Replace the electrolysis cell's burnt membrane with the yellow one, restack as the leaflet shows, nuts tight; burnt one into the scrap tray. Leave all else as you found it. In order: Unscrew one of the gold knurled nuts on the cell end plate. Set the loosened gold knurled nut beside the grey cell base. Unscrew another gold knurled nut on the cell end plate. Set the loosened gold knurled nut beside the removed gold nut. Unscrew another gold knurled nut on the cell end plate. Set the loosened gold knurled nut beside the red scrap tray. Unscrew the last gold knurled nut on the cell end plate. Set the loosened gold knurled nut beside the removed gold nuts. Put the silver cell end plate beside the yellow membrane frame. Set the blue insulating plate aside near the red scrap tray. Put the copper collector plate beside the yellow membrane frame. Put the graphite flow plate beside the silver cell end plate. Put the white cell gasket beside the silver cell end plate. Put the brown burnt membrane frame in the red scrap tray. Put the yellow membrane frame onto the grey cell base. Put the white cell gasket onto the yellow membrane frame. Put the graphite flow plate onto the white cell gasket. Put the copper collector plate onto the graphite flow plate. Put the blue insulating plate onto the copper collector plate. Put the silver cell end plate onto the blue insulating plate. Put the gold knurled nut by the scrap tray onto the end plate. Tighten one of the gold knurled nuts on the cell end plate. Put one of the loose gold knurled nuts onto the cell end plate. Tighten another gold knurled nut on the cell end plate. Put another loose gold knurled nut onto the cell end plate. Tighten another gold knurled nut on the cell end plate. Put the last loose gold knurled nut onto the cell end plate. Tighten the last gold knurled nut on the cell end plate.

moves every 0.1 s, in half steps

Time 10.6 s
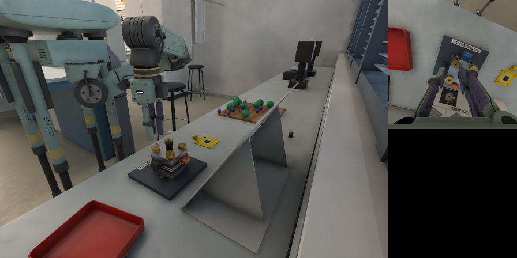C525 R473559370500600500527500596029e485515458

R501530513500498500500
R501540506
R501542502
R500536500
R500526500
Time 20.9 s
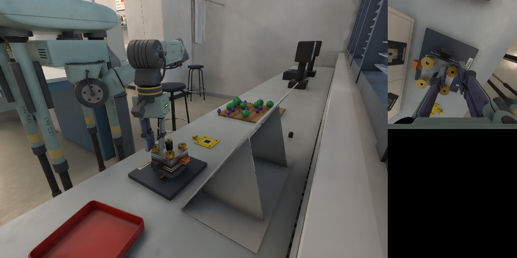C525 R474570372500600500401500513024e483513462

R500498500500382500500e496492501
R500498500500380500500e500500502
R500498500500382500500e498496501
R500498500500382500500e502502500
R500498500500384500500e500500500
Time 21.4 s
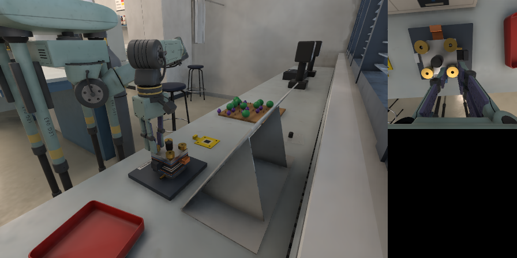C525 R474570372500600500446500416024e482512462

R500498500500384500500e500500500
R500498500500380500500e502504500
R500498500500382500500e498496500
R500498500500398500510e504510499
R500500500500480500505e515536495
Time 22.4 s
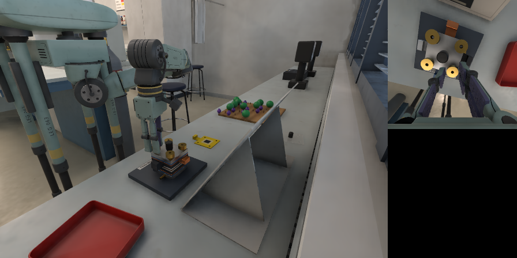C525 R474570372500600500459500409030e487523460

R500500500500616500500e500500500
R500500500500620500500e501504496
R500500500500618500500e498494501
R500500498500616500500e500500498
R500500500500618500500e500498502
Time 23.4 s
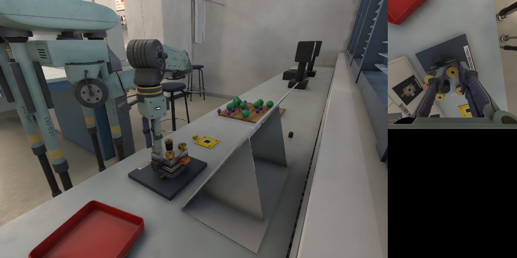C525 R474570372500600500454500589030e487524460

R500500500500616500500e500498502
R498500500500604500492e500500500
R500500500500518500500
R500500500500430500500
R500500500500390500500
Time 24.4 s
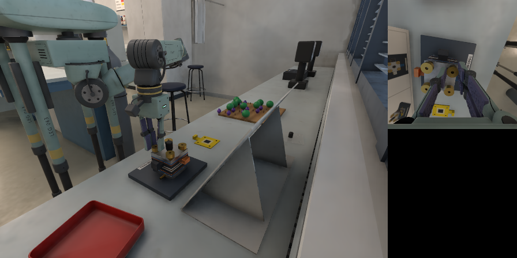C525 R474570372500600500406500534024e482512462

R500500500500382500500e502504500
R500500502500380500500e500500502
R500500502500384500500e500502502
R500500502500384500500e498496501
R500500500500382500500e500500500
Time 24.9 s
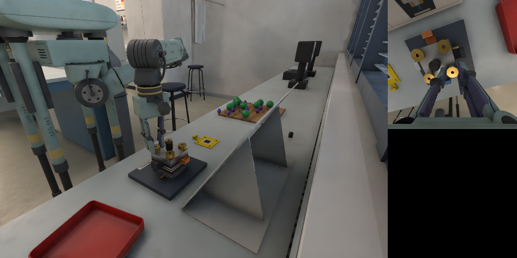C525 R474570372500600500428500431024e482512462

R500500500500382500500e500500500
R500500500500384500500e500500498
R498500501500380500500e502504500
R498500500500382500500e500498502
R498500500500390502500e502506499
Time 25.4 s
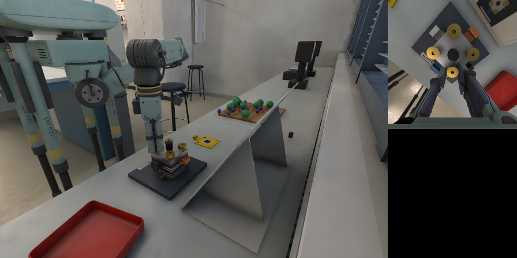C525 R474570372501600500531500405024e482512462

R500500500500432502500e506516499
hold
R500500500500496500500
hold
R500500500500508500510
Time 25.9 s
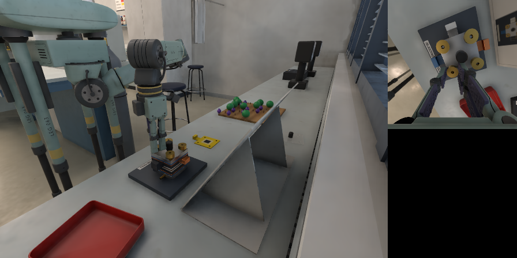C525 R474570372500600500558500419024e483513462

R500500500500550500505
R500500500500594500500
R500500500500614500500e521554490
R500500500500618500500
R500502500500616498500e505512497
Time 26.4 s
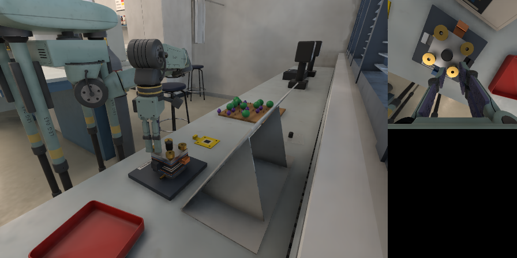C525 R474570372500600500480500402029e487524460

R500500500500616498500
R500500500500620500500e498494500
R502502499500618502500
R502500500500616500500e498494501
R500500498498616500500
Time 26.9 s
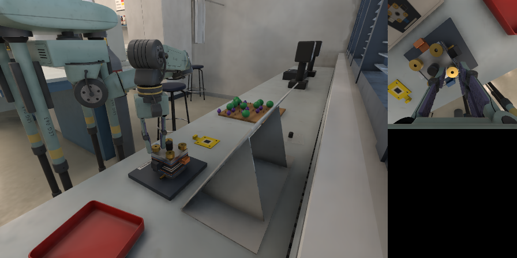C525 R474570372500600500403500475029e487524460

R500500500500616500500e500498502
R500500500500616500500e500500498
R500500500500616500500e498492500
R499500498500616500500e502504499
R500500500500618500500e499494498
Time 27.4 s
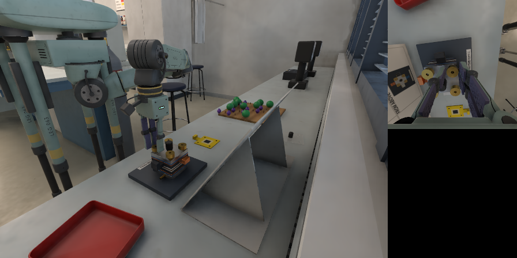C525 R474570372500600500434500575029e487524460

R500500500500620500500e498494500
R500500500500620500500e498492501
R498500500500604500492
R500500500500520500500
R500500500500430500500
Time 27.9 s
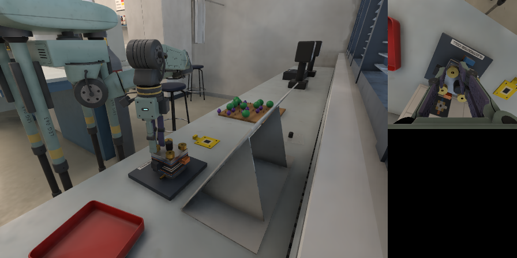C525 R473570372500600500509500600026e487524460

R500500500500390500500
R500500500500382500500e479444510
R500500500500380500500
R500500500500380500496e488474506
R500500500500380500500e493488503
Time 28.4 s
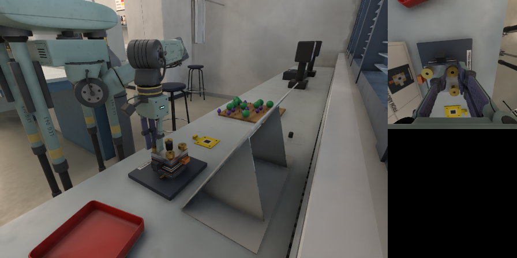C525 R474570372500600500416500555024e483512462

R500500500500382500500e500502502
R500500500500382500500e502506500
R500500500500380500500e500500500
R500500500500382500500e502502500
R500500500500380500500e498496501
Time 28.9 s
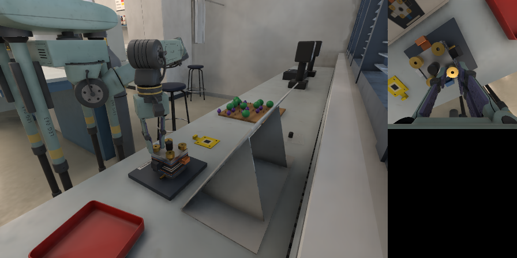C525 R474570372500600500415500448024e482512462

R500500500500384500500e500502500
R500500500500382500500e500500500
R500500500500380500500e500500500
R500500500500382500500e502504500
R500500500500382500500e500498500
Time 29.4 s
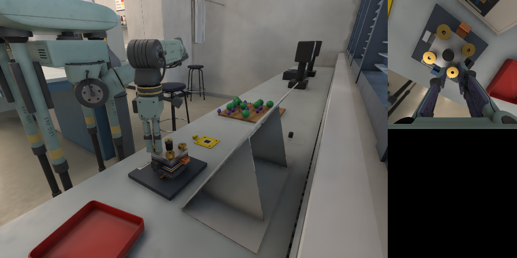C525 R474570372500600500509500400024e482512462

R500500500500398500510e504510499
R500500500500482500505e515536495
R500500500500568500500
R500500500500612500500
R500500500500618500500
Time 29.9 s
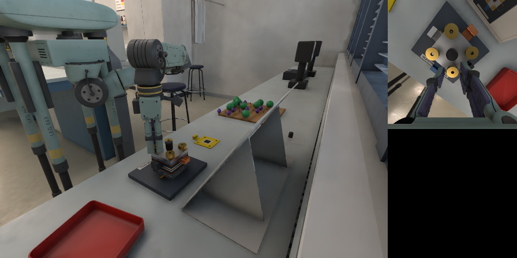C525 R473570372500600500503500400034e486520461

R500500500500618500500e507522496
R500500500500620500500e503510495
R500500500500616498500e500498500
R500502500500616500500e502506499
R500502500500620500500e498494500
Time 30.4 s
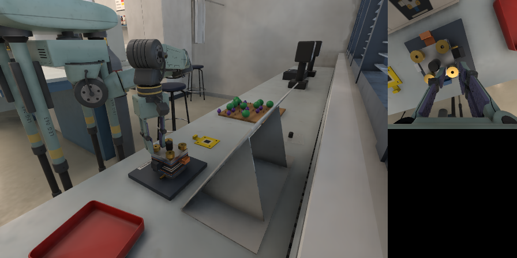C525 R473570372500600500412500453029e487524460

R500500498500620500500
R500498500500618500500e500498500
R500500500500618500500e497492503
R502500500500616500500e497492503
R500500498500616500500e502504500
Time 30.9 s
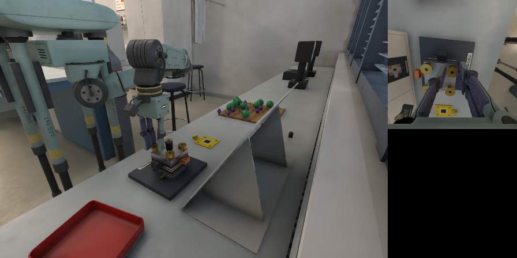C525 R474570372500600500419500559029e487523460

R500500500500620500500e500498500
R498500500500620500500e500500500
R500500500500616500500e500500502
R500500500500604500492e502508499
R500500500500520500500
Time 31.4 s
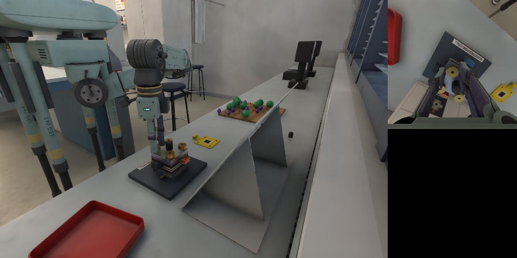C525 R474570372500600500513500599029e487524460

R500502500500430500500
R500500500500390500500
R500500500500382500500
R500500500500382500496
R500500500500382500500e489472504
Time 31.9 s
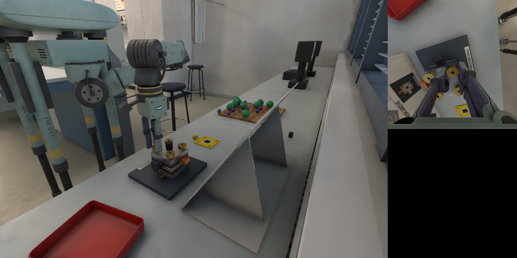C525 R474570372500600500430500572024e483513461

R500500500500382500500e493486503
R500500500500382500500e500500502
R500500500500382500500e502504500
R500500500500382500500e500500502
R500500500500382500500e501504502
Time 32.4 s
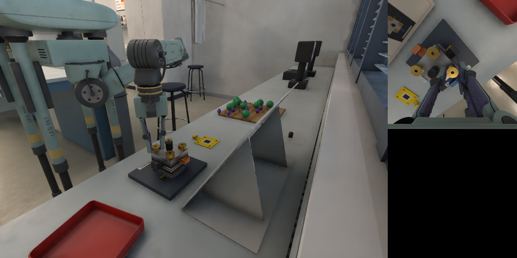C525 R474570372500600500405500470024e482512462

R500500500500380500500e498496501
R500500502500382500500e500502500
R500500500500384500500e501502504
R500500500500382500500e500498500
R498500500500380500500e502502500
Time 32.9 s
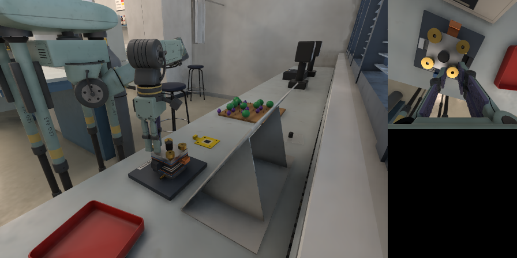C525 R474570372500600500486500401024e482512462

R500500500500382500500e500498500
R500500500500392500500e503508503
R500500500500432500500e506516499
R500500500500474500500
hold
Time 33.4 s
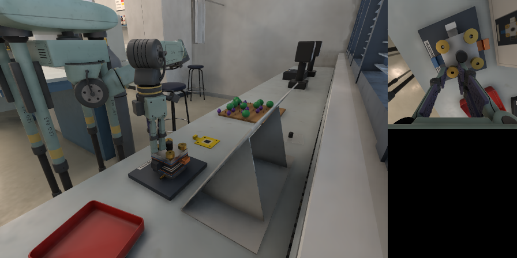C525 R474570372500600500558500419024e483514461

hold
R500500500500550500510
R500500500500600500505
R500500500500616500500e520554492
R500500500500618500500e515544495
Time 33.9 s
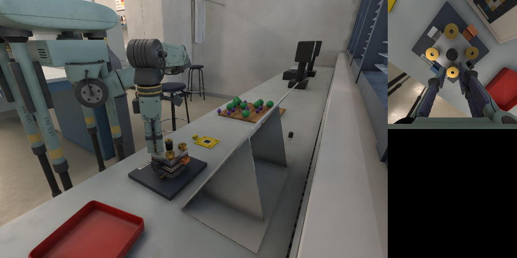C525 R474570372500600500504500400029e486521461

R500502500500620500500e505514497
R500500500500618500500e500502498
R500500500500620500500e500500500
R500500500500616500500e500500498
R500500500500616500500e500498500
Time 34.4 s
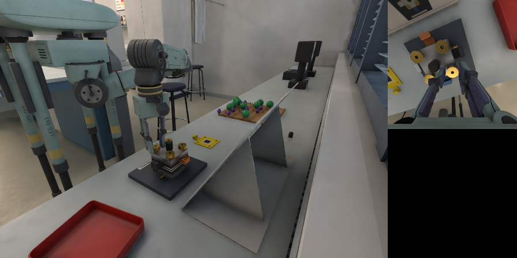C525 R474570372500600500412500453029e487523460

R500500498500618500500e502504499
R500500498500616500500e500498498
R500500500500616500500e500500498
R500500500500618500500e500498502
R500502500498616500500e500504502
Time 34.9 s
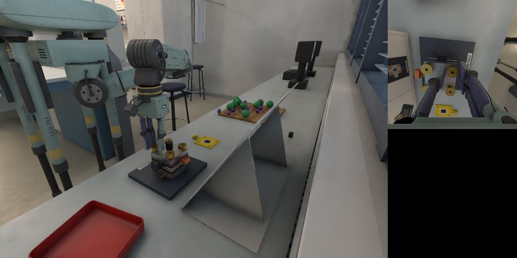C525 R474570372500600500419500559029e487523460

R500502500500620500500e500500502
R500500500500620500500e500502498
R500500500500618500500e500498500
R500500500500602500492
R500500500500518500500
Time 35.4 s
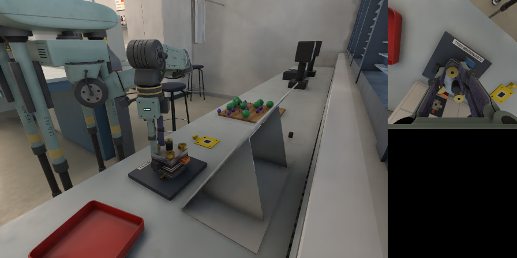C525 R474570372500600500512500599029e487525460

R500500500500432500500
R500498500500390500500e481448510
R500498500500382500500
R500498500500380500496
R500498500500384500500e491478504
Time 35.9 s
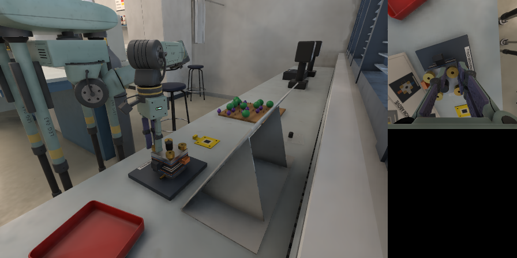C525 R474570372500600500430500571024e483513462

R500498500500384500500e496490501
R500498500500384500500e500498500
R500498500500382500500e502504500
R500498500500382500500e500500500
R500498500500380500500e500502500
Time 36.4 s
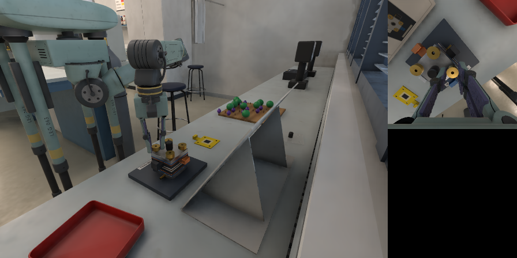C525 R474570372500600500405500468024e483512462

R500498500500384500500e498496501
R500498500500380500500e500500498
R500498500500382500500e500500500
R500498500500380500500e500500498
R500498500500382500500e498492501
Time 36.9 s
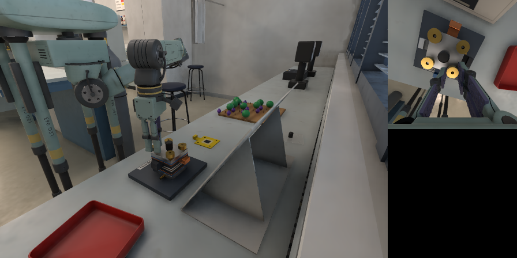C525 R474570372500600500486500401024e483512462

R498500500500382500500e498494501
R498502501500398500510e500502500
R500500500500480500505
R500500500500570500500e518542494
R500500500500608500500
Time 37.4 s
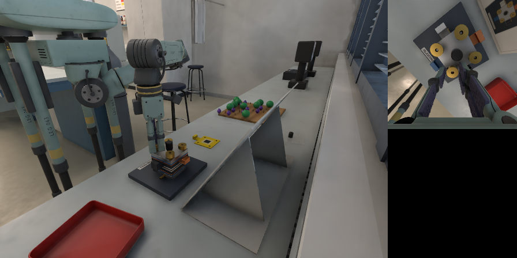C525 R473570372500600500526500404029e484516461

R502502500500616500500
R502502500500614500500e510530492
R500500500500598500488e502508499
R500498500500520500500
R500498500500432500500
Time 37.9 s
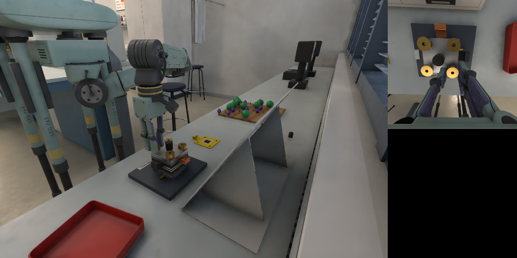C525 R474570372500600500450500413025e486521461

R498500500500392500500
R498500500500384500500
R500498500500384500500e489472502
R500498500500394500492e496490499
R500496500500434500500
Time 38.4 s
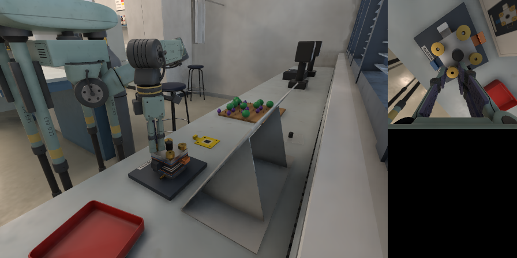C525 R474570372500600500550500413024e482512462

R500492500500478500500
R500492500
hold
hold
hold
hold
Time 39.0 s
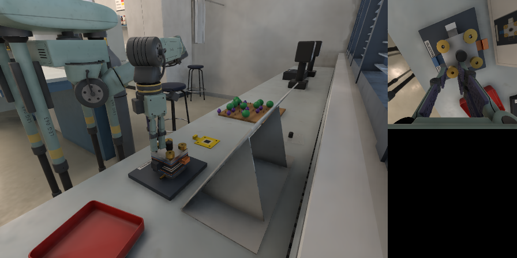C525 R473569372500600500558500418024e482510462

R500488500
R500472500500502500500
R505454505500512500500
R514448511502528500500
R527464523502556500500
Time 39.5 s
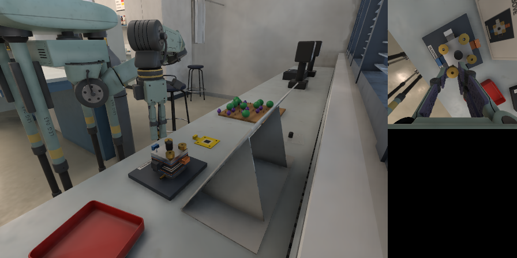C525 R476559374500600500543500410024e480509463

R538486531500582500500e511554523
R545498537500594500500e512568526
R548500540500602500500e497538530
R548500542500604498500e482504535
R550502542500606498500e479498536
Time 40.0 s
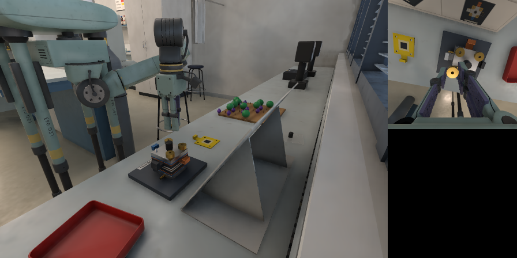C525 R488558384500600499455499411024e480519471

R548516540500602498500e482506533
R548534540500606500500e480506534
R548558542500606500500e477508536
R548578542500606498500e484528535
R545584537499598498500e493556529
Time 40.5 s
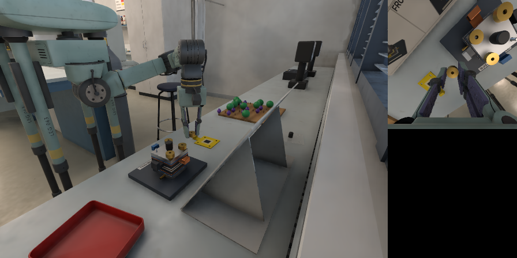C525 R501573396500600500401500489024e475523480

R541586534500590500500
R527580525500562500500
R513574513500536498500
R505550505
R501526502500504498500
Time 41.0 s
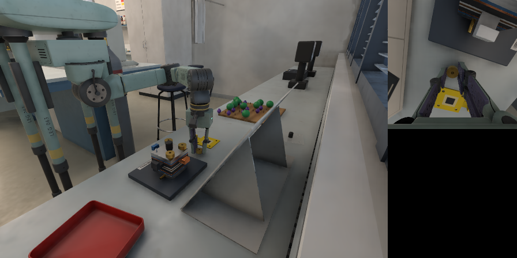C525 R507591400500600500404500529024e475537484

R500510500
R500504498
hold
R500500500
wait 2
R500500500500500500512
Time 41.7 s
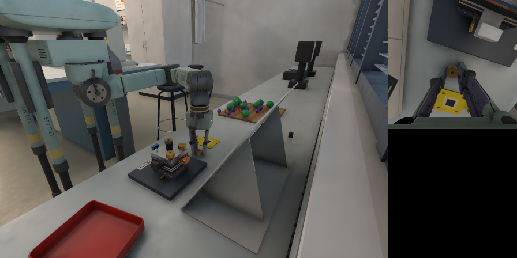C525 R507592400500600500405500530024e475538485

hold
hold
hold
hold
hold
R500494500
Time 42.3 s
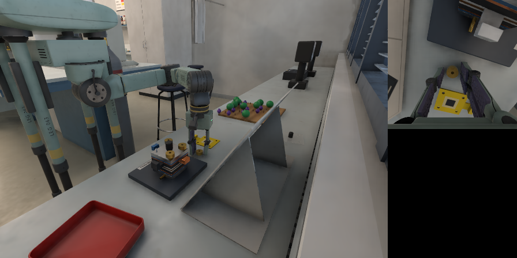C525 R507592400500600500405500530036e475538485

R500484500
R497460495500510500500
R494430490500528502500
R490408483500552500500e507450481
R486398472500578500500e506432475
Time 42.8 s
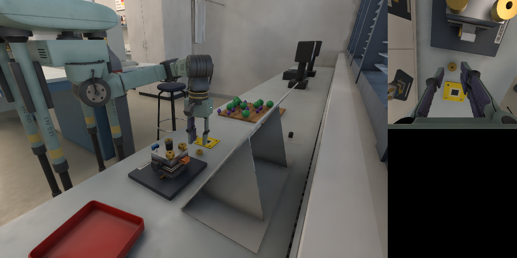C525 R505578398500600500413500549036e475530483

R482410465500594500497e503422470
R480434464500600500500e508448467
R480460464500602500500e516482469
R480482464500606502500e513484472
R482496465500604502500e515494473
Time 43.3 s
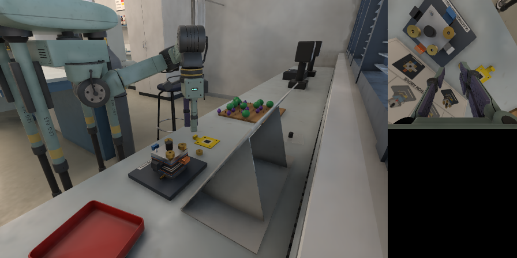C525 R500562389500600500489500599033e478518475

R480500462500604500500e521510472
R480502462500602500500e522510468
R480502464500602500497e517502471
R481500467500598500500e510490474
R485500470500590500500e512498474
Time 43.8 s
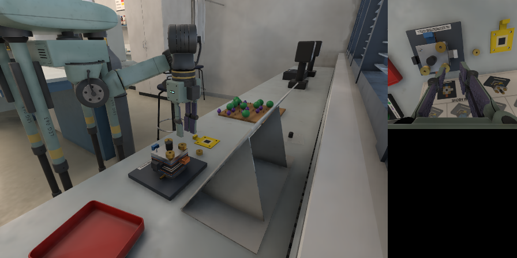C525 R495562379500600500575500566030e482518467

R487500476500570500500
R491502486498542500500
R495504495500518500500
R499508498500506500500
R502508499
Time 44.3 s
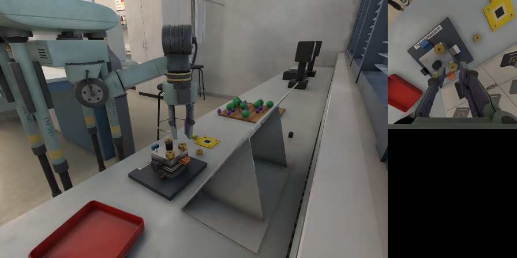C525 R493563375500600500594500534030e485521463

R502504500
hold
hold
R500502500500496500500
R500506500500494500500
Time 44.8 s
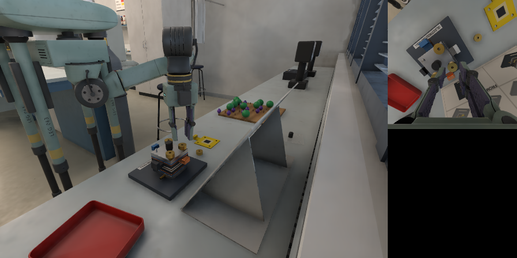C525 R493564375500600500593500536030e485521463

R498518500500494500500
R498530500500494500500
R500530500
R500524500
hold
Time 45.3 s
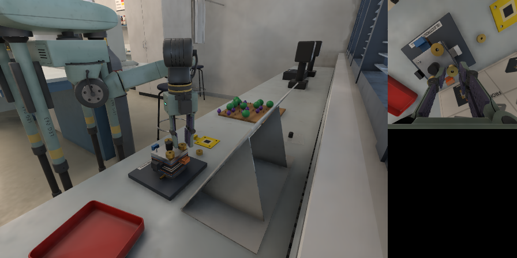C525 R493570375500600500592500539030e485524464

R498504500
R498502500500500500488
hold
hold
R500500500
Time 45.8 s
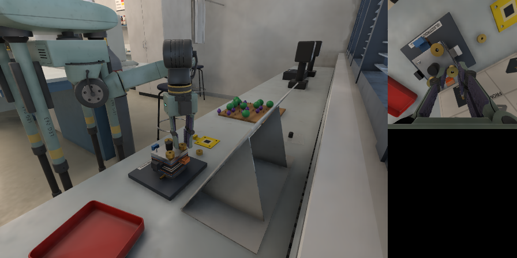C525 R493570375500600500592500539025e485524464

hold
hold
hold
R498500500500500500492
hold
